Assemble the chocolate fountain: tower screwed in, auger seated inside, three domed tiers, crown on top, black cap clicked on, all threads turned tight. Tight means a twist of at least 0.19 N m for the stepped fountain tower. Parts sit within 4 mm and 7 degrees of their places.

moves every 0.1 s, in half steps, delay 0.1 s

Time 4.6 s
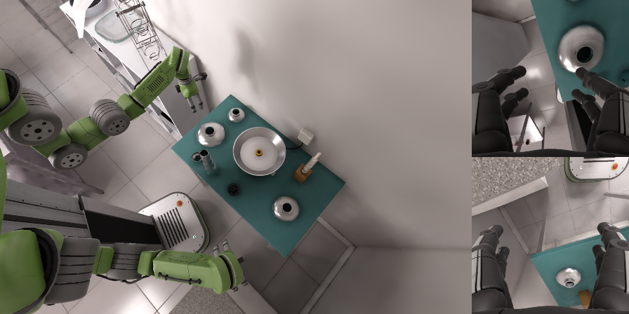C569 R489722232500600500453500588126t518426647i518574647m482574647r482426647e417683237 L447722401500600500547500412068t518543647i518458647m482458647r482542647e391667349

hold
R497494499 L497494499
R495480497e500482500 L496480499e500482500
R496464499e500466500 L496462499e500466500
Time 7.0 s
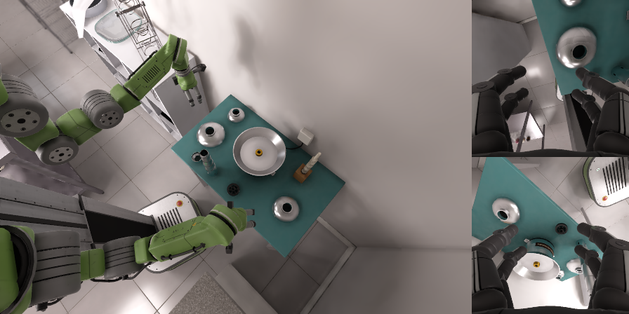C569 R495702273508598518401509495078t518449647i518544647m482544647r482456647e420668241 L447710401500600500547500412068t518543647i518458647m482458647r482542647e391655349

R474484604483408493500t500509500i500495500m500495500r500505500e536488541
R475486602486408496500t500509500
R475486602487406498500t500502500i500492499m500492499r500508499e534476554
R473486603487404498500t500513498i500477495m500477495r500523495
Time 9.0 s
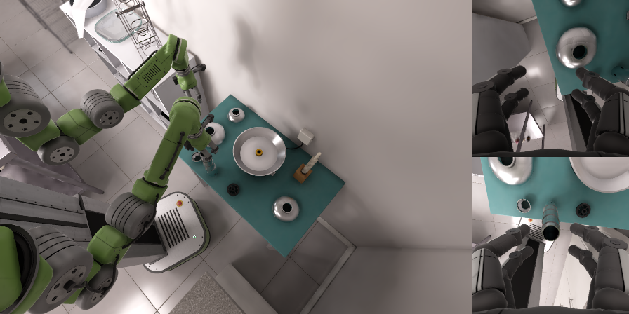C569 R464700332500600500582500442055t518465646i518535647m482535647r482465647e427657266 L447710401500600500547500412068t518543647i518458647m482458647r482542647e391655349

R498498494
R498498494
hold
hold
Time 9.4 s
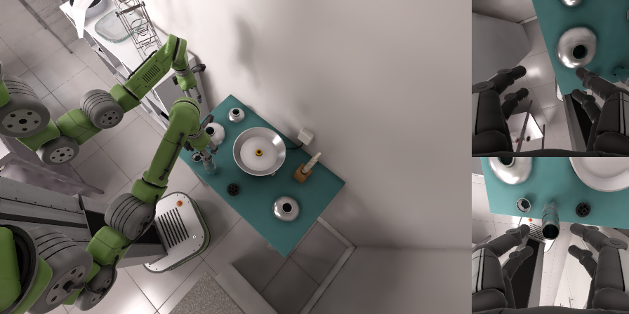C569 R464700331500600500582500442055t518465646i518535647m482535647r482465647e427656266 L447710401500600500547500412068t518543647i518458647m482458647r482542647e391655349

R499522498t500505500i500495500m500495500r500505500
R501546497501498502500
R501562497t500505500i500495500m500495500r500505500
R501564497t500504499i500494499m500494499r500506499
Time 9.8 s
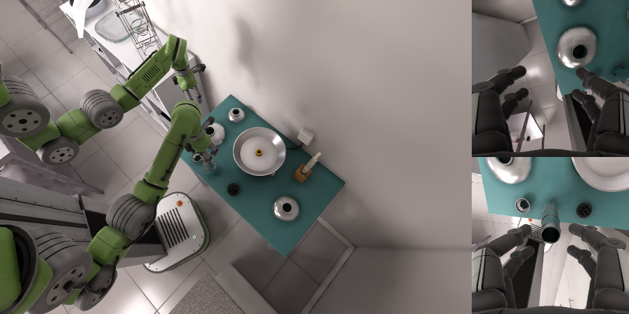C569 R464705331500600500582500443048t518468647i518532647m482532647r482468647e427659265 L447710401500600500547500412068t518542647i518458647m482458647r482542647e391655349

R499566498t500513497i500481495m500481495r500519495
R497562499t500503500i500496500m500496500r500504500
R497548497t500506501i500496501m500496501r500504501
R497530497t500507502i500495503m500495503r500505503
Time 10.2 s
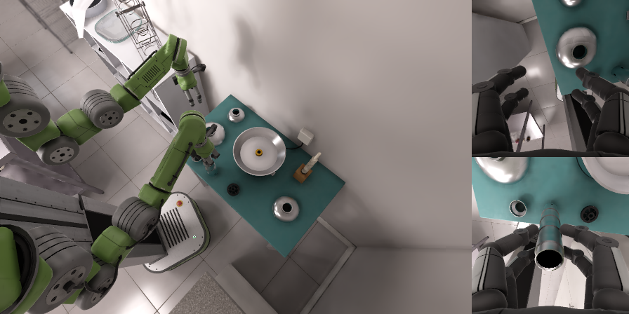C569 R464718331499600500582500443026t518478645i518520644m482520644r482480644e427666265 L447710401500600500547500412068t518543647i518458647m482458647r482542647e391655349

R499514496t500510501i500491501m500491501r500509501
Rt500505498i500491497m500491497r500509497
Rt500513493i500479490m500479490r500521490
Rt500522488i500467481m500468481r500532481
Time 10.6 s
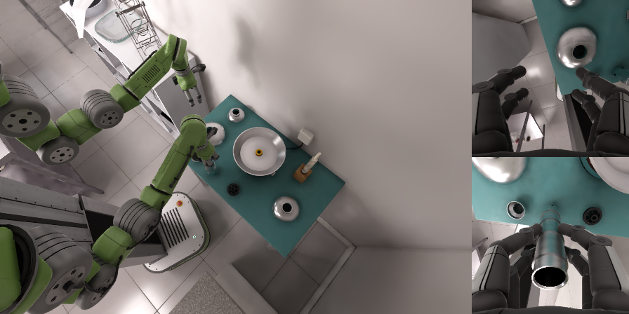C569 R464722331499600500582500443020t519482647i518518647m482518647r482482647e426668264 L447710401500600500547500412068t518543647i518458647m482458647r482542647e391655349

R499498498t500521489i500470483m500471484r500530483
Rt499519490i500471484m500472485r500529484
Rt499519491
hold
hold
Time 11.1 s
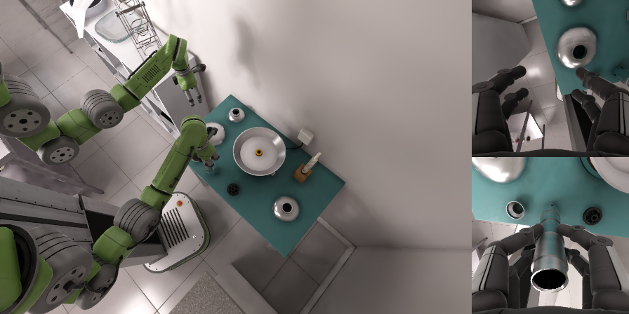C569 R464723331499600500582500443016t520484645i518516645m482515645r482484645e426669264 L447710401500600500547500412068t518542647i518458647m482458647r482542647e391655349

R500494500
hold
hold
hold
R499478498
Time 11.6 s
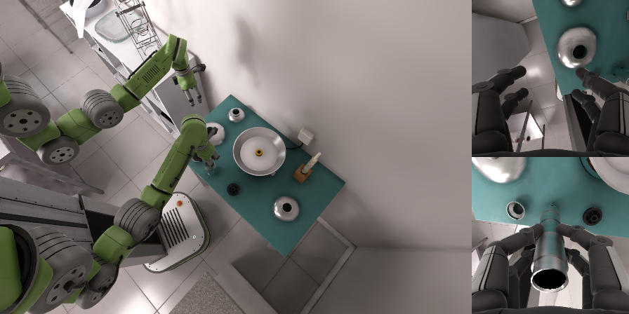C569 R464723331499600500582501443016t520484645i518516645m482515645r482484645e426668264 L447710401500600500547500412068t518543647i518458647m482458647r482542647e391655349

R502458499
R512436505t499520491i501469483m501470484r501531483
R524420511500498500500
R538406520500494500500t498523488i501465479m501466480r501535479
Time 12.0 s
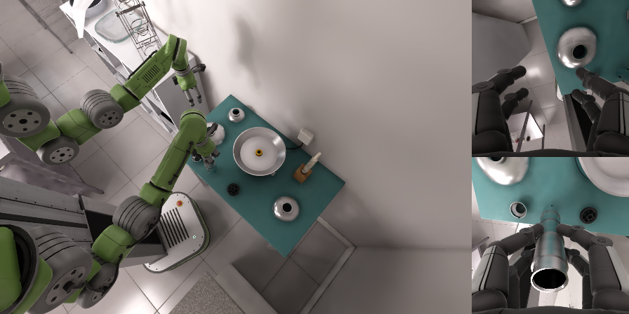C569 R466714332499600500582501443016t520484645i518516645m482515645r482484645e427665266 L447710401500600500547500412068t518543647i518458647m482458647r482542647e391655349

R545404524500494500500t498526485i501461475m501463476r501539475
R549402524500494500500t498527484i501460473m501461474r501541473
R549402524499494498500i501460473r501540473
R553410523499494498500t499526485i501460473m501461474r501540473
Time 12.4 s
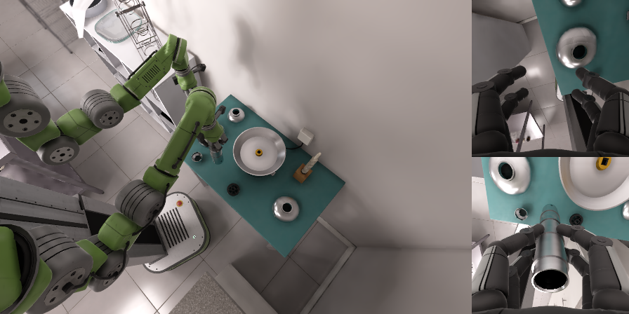C569 R476694338499600500585501447015t519485644i518516645m482515645r482484645e434652273 L447710401500600500547500412068t518542647i518458647m482458647r482542647e391655349

R561426521502492499500
R576454516502492499500
R591478511502492499500
R603500508500494500500
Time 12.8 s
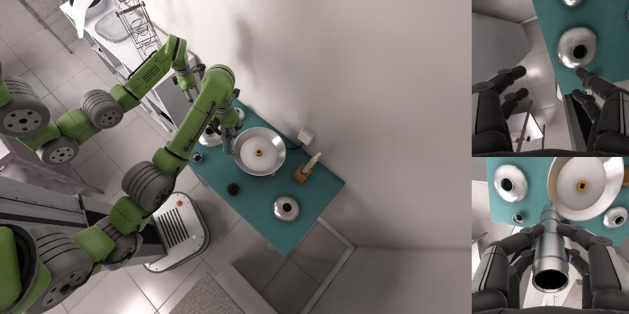C569 R490682342499600500587501451014t520485644i518516645m482515645r482484645e444639282 L447710401500600500547500412068t518543647i518458647m482458647r482542647e390655349

R607510507501494497500
R602514506501494497500
R592516505503494497500
R566520503503496497500t498525486i501459473m501461474r501540473
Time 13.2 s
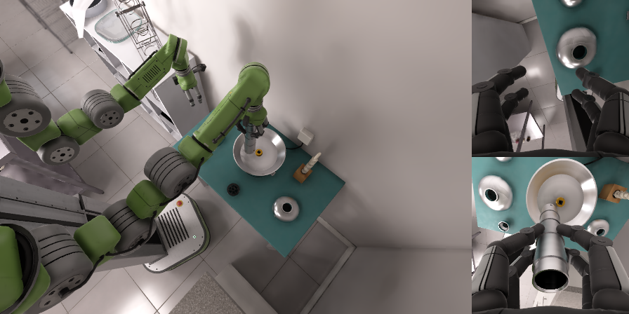C569 R512685344499600499590501455014t520485644i518516645m482515645r482484645e458634288 L447710401500600500547500412068t518543647i518458647m482458647r482542647e390655348

R540524500503496497500i501459473m501461474r501541473
R516520499i501459473m501461474r501540473
R503514497i501459473m501461474r501541473
Ri501459473m501461474r501541473
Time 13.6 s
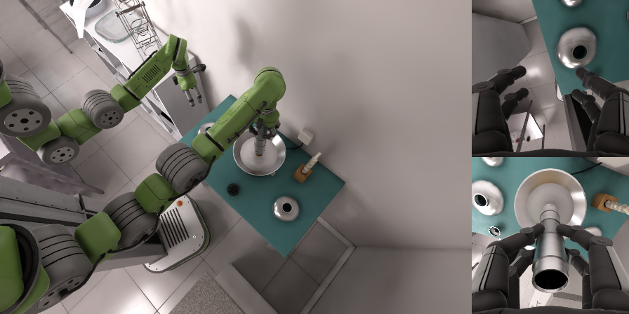C569 R520690345500600500591500458014t520485644i518516645m482515645r482484645e465633290 L447710401500600500547500412068t518543647i518458647m482458647r482542647e390655348

Ri501459473m501461474r501541473
Ri502459473m502461474r502541473
Ri502459473m502461474r502541473
Ri502459473m502461474r502541473
Ri502459473m502461474r502541473
R496496495i502459473m502461474r502541473
R496498495i502459473m502461474r502541473
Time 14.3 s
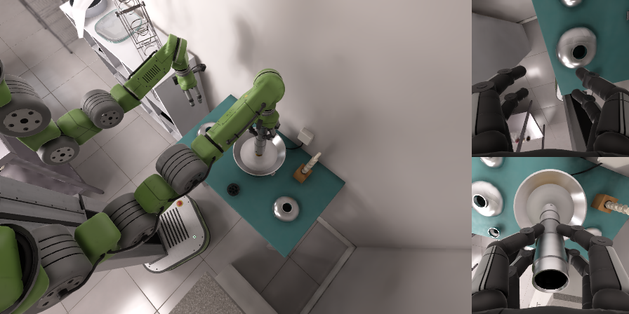C569 R520691345500600500591500458014t520485644i518516645m482515645r482484645e465634290 L447710401500600500547500412068t518542647i518458647m482458647r482542647e390655348

Ri502459473m502461474r502541473
Rt497525487i502459473m502461474r502541473
Ri502459473m502461474r502541473
Ri502459472m502461474r502540473
R496498493t498525486i502459473m502461474r502540473
R497506490i502459473m502461474r502540473
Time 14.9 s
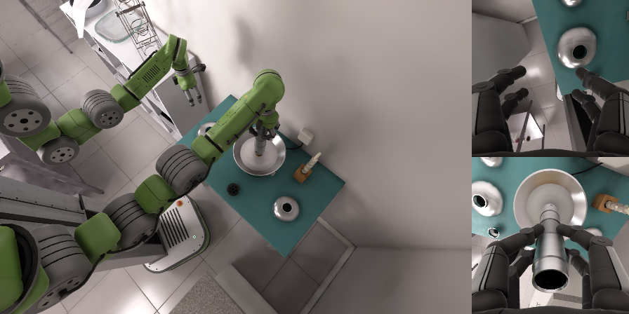C569 R520691345500600500591500458015t519485644i518516645m482515645r482484645e464634290 L447710401500600500547500412068t518543647i518458647m482458647r482542647e390655348

R497512490i502459473m502461474r502540473
R498510492i502459472m502461474r502540473
R496510495i502459472m502461474r502540473
R497508497i502459472m502461474r502540473
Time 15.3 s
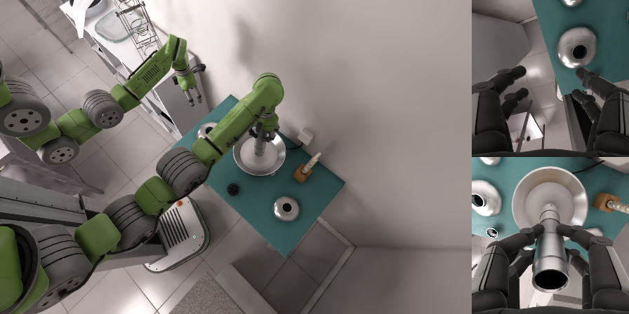C569 R520694344500600500591500458015t519485644i518516645m482515645r482484645e464636289 L447710401500600500547500412068t518543647i518458647m482458647r482542647e390655348

R497504499i502459472m502461474r502540473
R497500499500500500500i502459472m502461474r502540473
R499498496t499527485i500460474r500540474
hold
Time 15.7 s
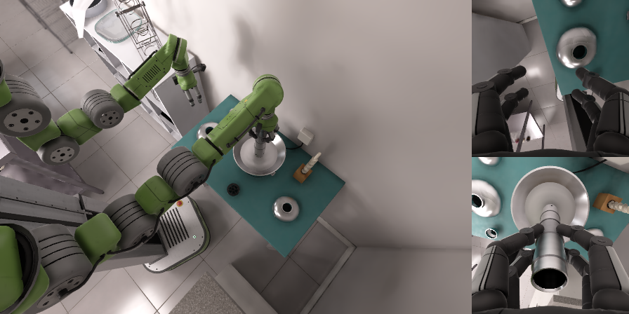C569 R520696344500600500591500458015t520485644i518516645m482515645r482484645e464637290 L447710401500600500547500412068t518542647i518458647m482458647r482542647e390655348

hold
hold
R499498496500544500500
R499498496500588500500
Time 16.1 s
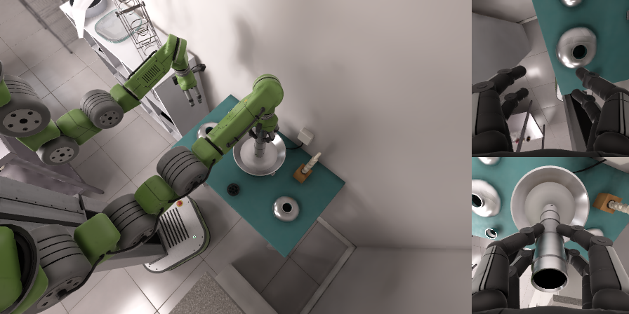C569 R520696344500600500591500458015t520485644i518516645m482515645r482484645e464637290 L447710401500600500547500412068t518543647i518458647m482458647r482542647e390655349

R499498496502610499500
R499498496502610499500
R499498496502610499500
R499498496500610500500
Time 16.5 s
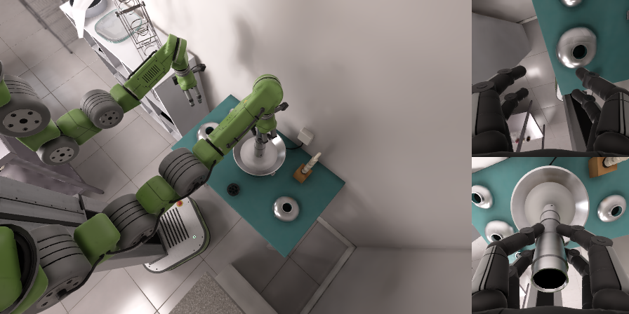C569 R520696344500600500543500409015t520485644i518516645m482515645r482484645e465640290 L447710401500600500547500412068t518543647i518458647m482458647r482542647e390655349

R499498496500610500500
R501498496500610500500
R501498496501610497500
R500498494499610498500
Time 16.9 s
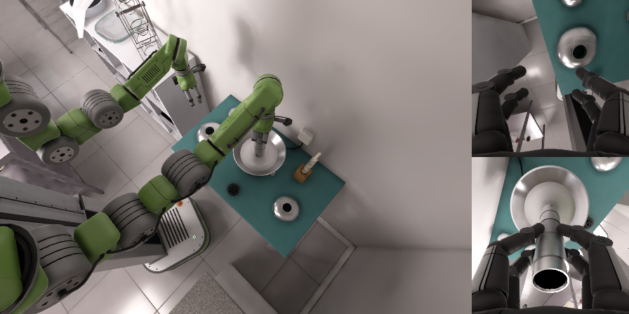C569 R519696345499600500465499406015t520485644i518516645m482515645r482484645e465643291 L447710401500600500547500412068t518543647i518458647m482458647r482542647e390655349

R500498494499610498500
R500498494500610500500
R500498494500610500500
R500498494499610498500
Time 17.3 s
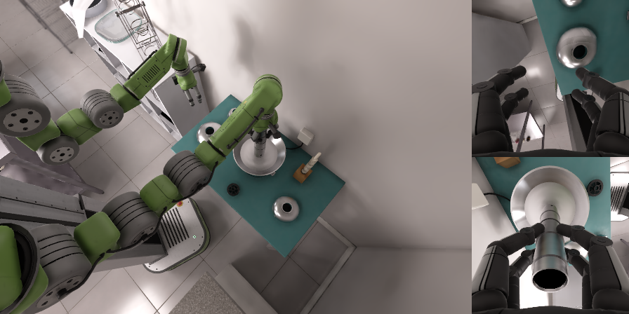C569 R519696345499600500409499459015t520485644i518516645m482515645r482484645e465646291 L447710401500600500547500412068t518543647i518458647m482458647r482542647e390655349

R500498494499610498500
R500498494499610498500
R500498494498610501500
R500498494498610501500
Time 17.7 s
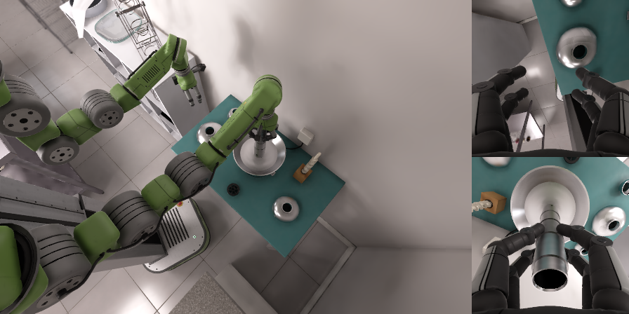C569 R520696345500600501407500536015t520485644i518516645m482515645r482484645e465649291 L447710401500600500547500412068t518543647i518458647m482458647r482542647e390655348

R498498494500610500500
R498498492499610498500
R498498492498610501500
R498498494498610501500
